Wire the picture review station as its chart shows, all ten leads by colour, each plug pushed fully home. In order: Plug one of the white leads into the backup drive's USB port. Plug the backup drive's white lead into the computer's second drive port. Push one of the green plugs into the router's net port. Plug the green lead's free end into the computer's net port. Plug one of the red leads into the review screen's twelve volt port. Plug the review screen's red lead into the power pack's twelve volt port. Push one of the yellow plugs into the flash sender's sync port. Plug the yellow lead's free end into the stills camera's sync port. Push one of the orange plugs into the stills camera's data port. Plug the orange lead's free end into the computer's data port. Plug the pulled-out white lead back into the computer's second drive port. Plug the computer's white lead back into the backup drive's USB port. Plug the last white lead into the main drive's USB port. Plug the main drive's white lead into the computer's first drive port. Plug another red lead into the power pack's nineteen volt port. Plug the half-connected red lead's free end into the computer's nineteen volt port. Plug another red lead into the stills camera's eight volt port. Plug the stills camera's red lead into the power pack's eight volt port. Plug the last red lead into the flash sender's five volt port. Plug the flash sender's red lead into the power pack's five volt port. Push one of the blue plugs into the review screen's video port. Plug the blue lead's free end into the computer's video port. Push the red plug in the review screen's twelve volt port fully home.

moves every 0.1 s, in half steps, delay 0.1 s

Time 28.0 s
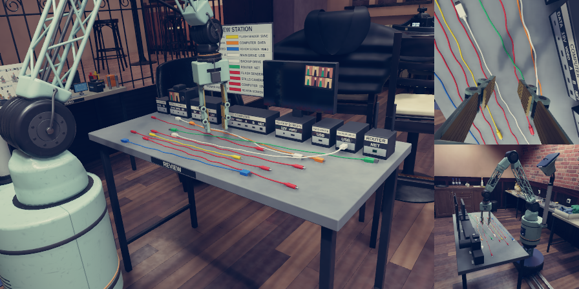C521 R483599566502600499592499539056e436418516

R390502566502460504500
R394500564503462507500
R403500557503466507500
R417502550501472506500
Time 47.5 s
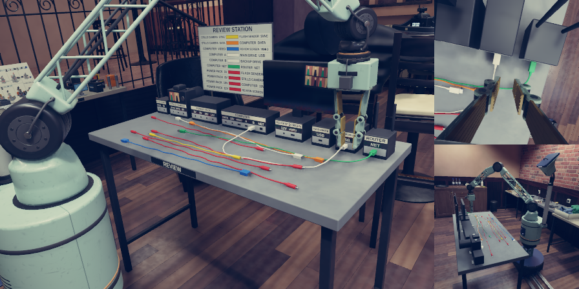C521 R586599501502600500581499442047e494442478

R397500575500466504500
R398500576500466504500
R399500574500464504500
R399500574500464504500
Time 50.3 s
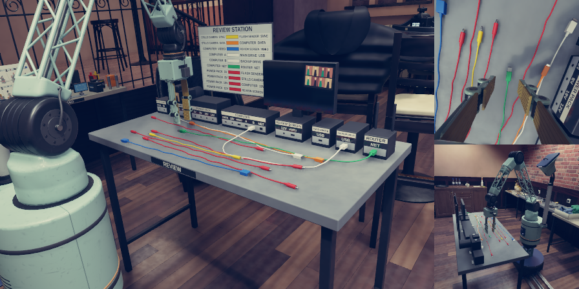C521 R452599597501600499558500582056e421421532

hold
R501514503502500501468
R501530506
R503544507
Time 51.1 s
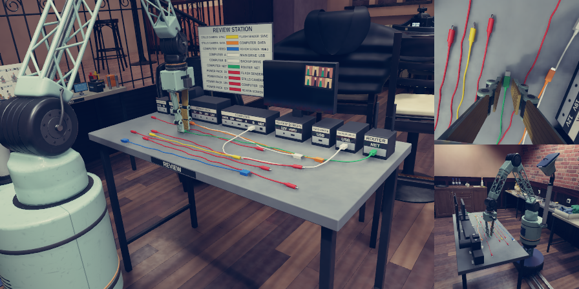C521 R453610599500600500558500582024e425427540

R500506500
hold
hold
hold
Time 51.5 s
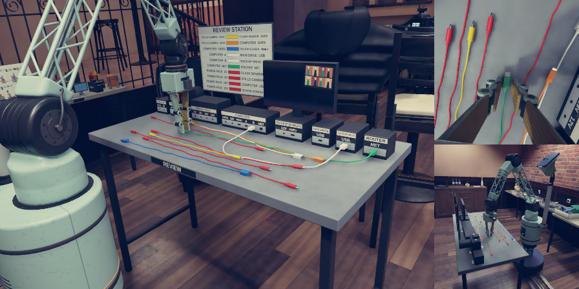C521 R453611599500600500558500582024e425428540

R500498500500500500476
hold
R500500500
hold
hold
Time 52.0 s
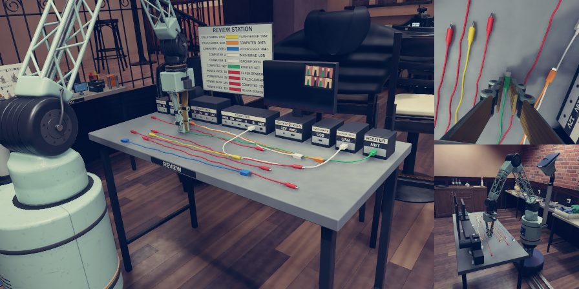C521 R453611599500600500558500582014e425428540

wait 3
R500488500
R501474498
R509450494500506500500
R524440489499518502500
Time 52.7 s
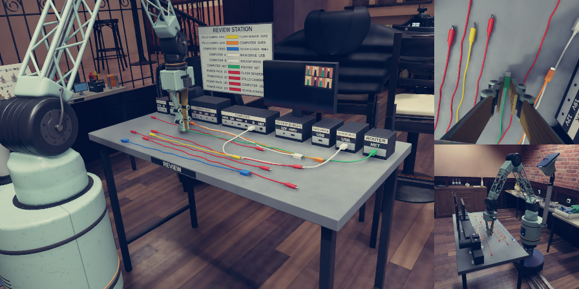C521 R453607598500600501558499581014e423424536

R549452474499540502500
R573482463499558502500
R584500456499566502500
R585502454498566499500
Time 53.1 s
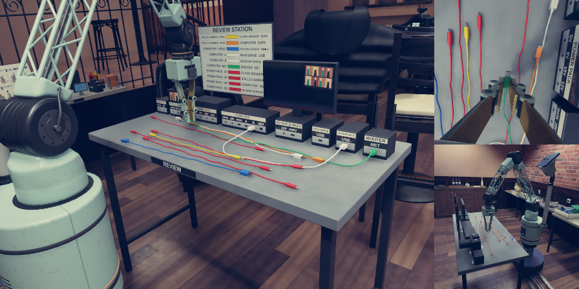C521 R465599592499600501582500558014e430422528

R585502454497566498500
R585502454498568496500
R587502455498568496500
R584502456498566496500
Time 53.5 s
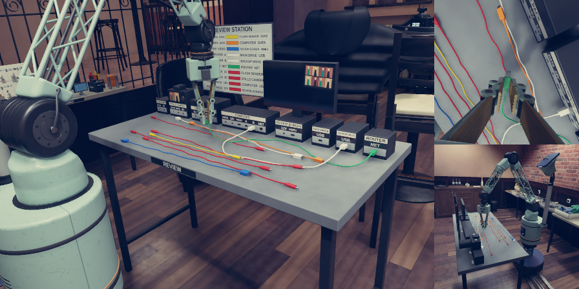C521 R484599582498600501600502510014e441423522

R584502456497566498500
R585502454497568498500
R587504455498566496500
R588506458498562496500
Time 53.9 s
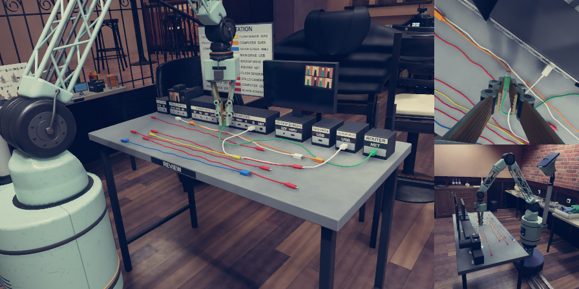C521 R502599573498600501592502460014e451425517

R587512470498550496500
R583520481498534496500
R570526494498516496500
R554524501
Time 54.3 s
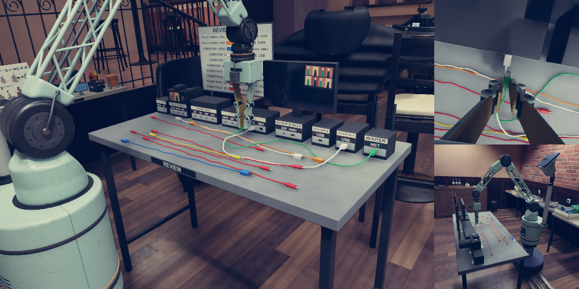C521 R521603567498600501573502432014e462431516

R532522506
R515516507
R506508506
hold
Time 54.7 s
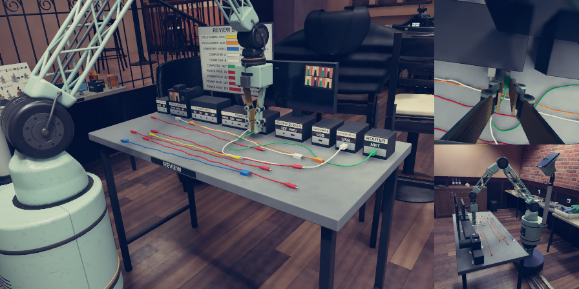C521 R527607568499600500573501432014e466434518

hold
hold
hold
R502500504
R506498509
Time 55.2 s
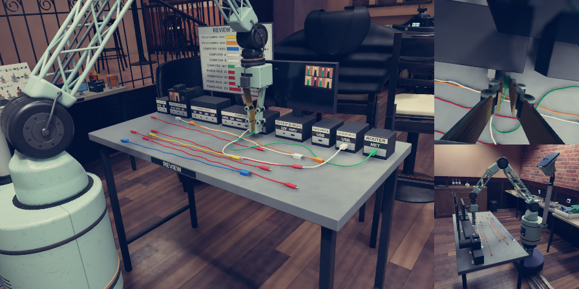C521 R527606568500600500573500432014e466434518

R508498510
R508500510
R508502510
R508500510
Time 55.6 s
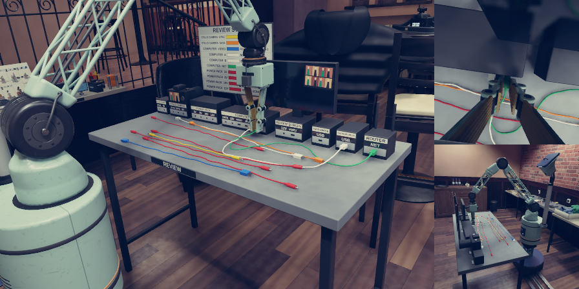C521 R528606570500600500573500432014e467436519

R510500511
R511500512
R513502513
R513502513
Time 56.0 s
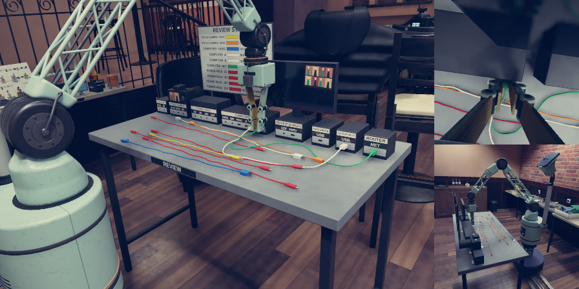C521 R530606571499600499573500432014e468437520

hold
hold
R502502504
R497502498
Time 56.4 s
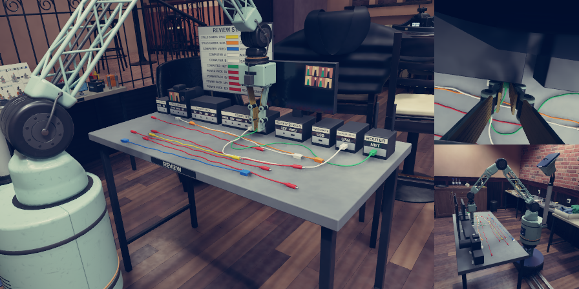C521 R530606572499600499573500432014e467437520

hold
R498500496
hold
hold
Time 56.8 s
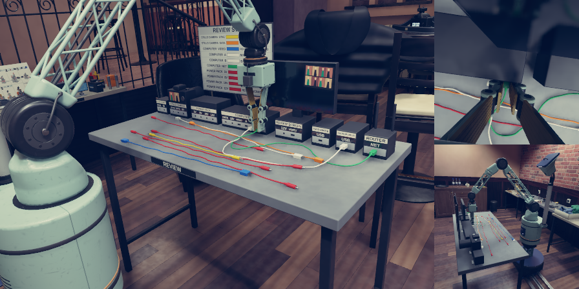C521 R530606572500600500573500432014e467436520

R497500498500502500514
R497500498499502502508
R497500498499500502500
hold
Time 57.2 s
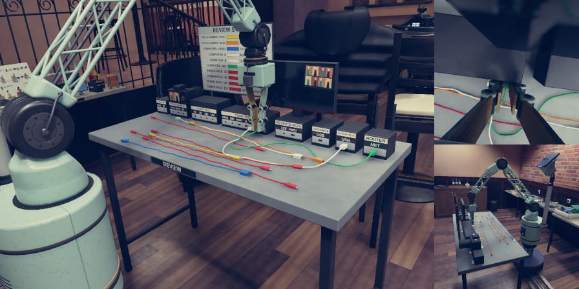C521 R530606571500600501573500431019e467436519

R501498498
R501488498
R497476493
R489466469
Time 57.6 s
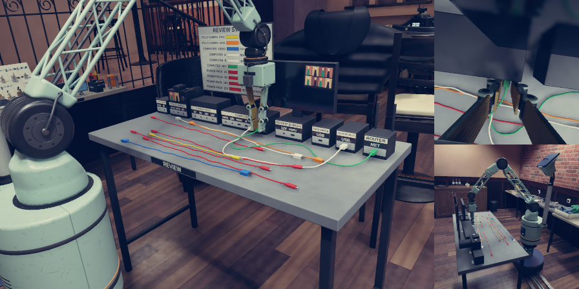C521 R530605571500600500573501432022e466435518

R481464443500504500534
R480476426500528500500
R484494424499554502500
R492502434499570502500
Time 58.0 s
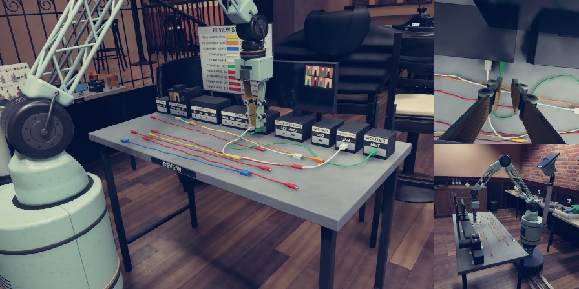C521 R526599558501600501562501422029e461427508

R497502448499576502500
R500502458496578502500
R502502459496578502500
R502500459497578501500
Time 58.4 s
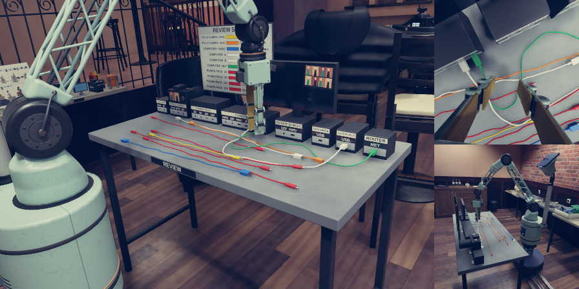C521 R525599547500600501509501400056e462425503

R500500458499574502500
R497502463499568502500
R500502467497562501500
R501500472497550501500
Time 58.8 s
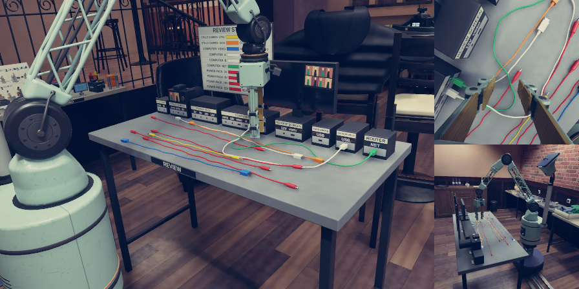C521 R525599539500600501456501410056e462423498

R501502479497538501500
R500500486500526500500
R500500493500514500500
R500500496498506499500
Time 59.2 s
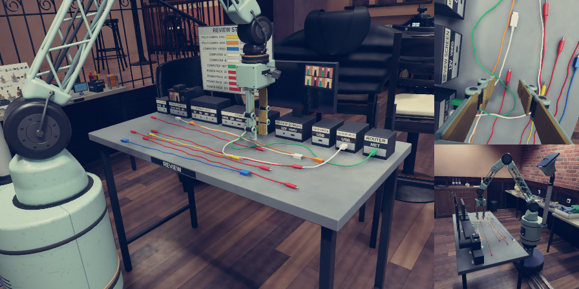C521 R525600534500600501434501425056e462422496

hold
hold
R500498500
hold
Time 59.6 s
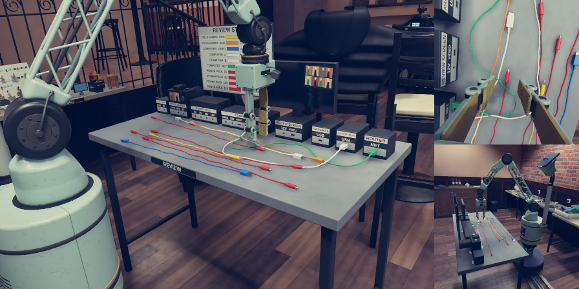C521 R525600534500600500433500426056e462423497

hold
R500514500500502500463
R499528497
R499542497500502500500
R498544496500502500500
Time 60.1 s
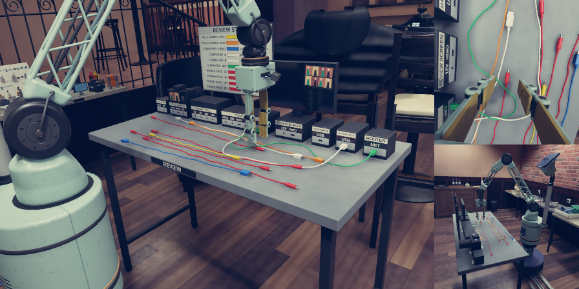C521 R525604534500600500432500427051e465425499

R499536497
R499522497
R500512500
hold
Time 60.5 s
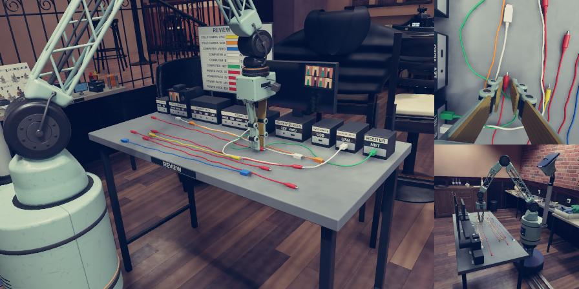C521 R525610533500600500431500427019e469428500

hold
R500500500500500500481
hold
hold
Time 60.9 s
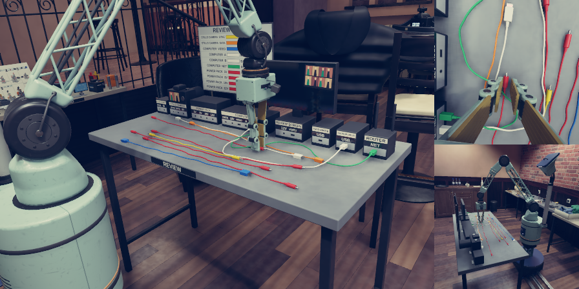C521 R525611534500600500431500427019e468428500

hold
hold
hold
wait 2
R498488499
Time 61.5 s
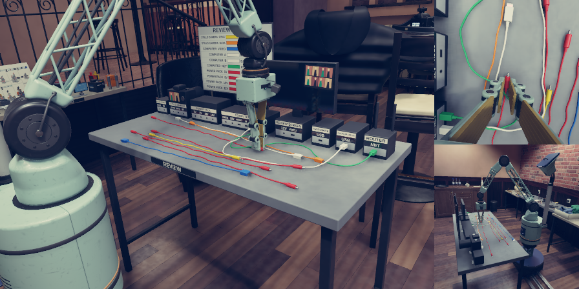C521 R525611534500600500431500427011e469428500

R500472500
R503450502500492500500
R507440504500478500500
R512454507499458502500
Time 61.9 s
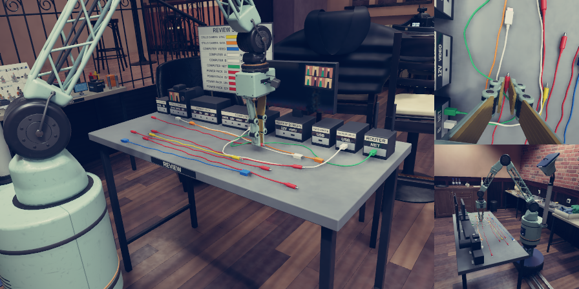C521 R526603534501600500435501424011e463423497

R519482514499442502500
R524500518499434502500
R521502515500432500500
R521502515501432498500
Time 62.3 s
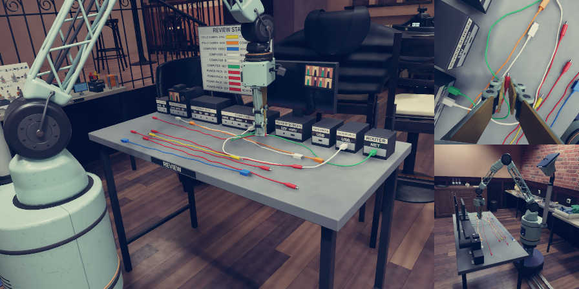C521 R530599537499600500474499403011e464425498

R521502515501434498500
R522500514501434498500
R522502514501432498500
R521502515501432498500
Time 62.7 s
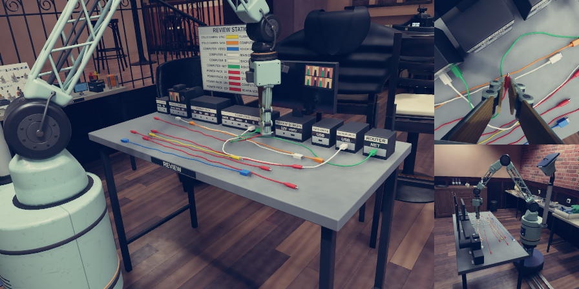C521 R534599540500600500525500403011e467427500

R522504518501436498500
R530508524501440498500
R536516529501448498500
R536524532500470500500
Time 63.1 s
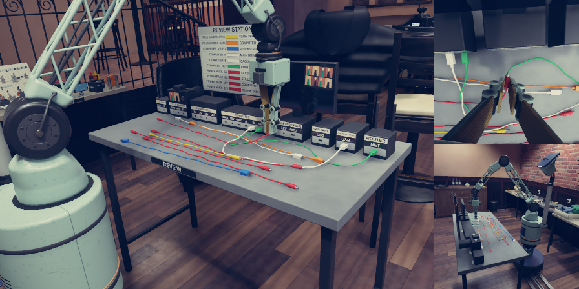C521 R540600544500600500567500426011e471431503

R534528533
R523524524
R513516513502500497500
R505506503
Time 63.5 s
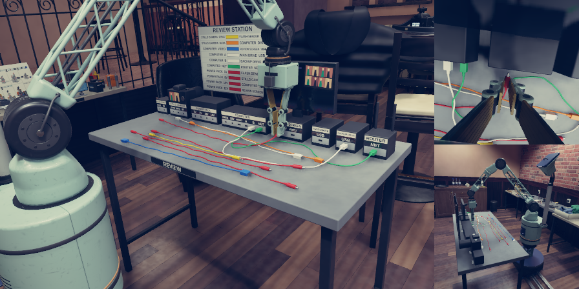C521 R546606550499600499573500431011e477437507

R502502501
hold
hold
hold
R502500504
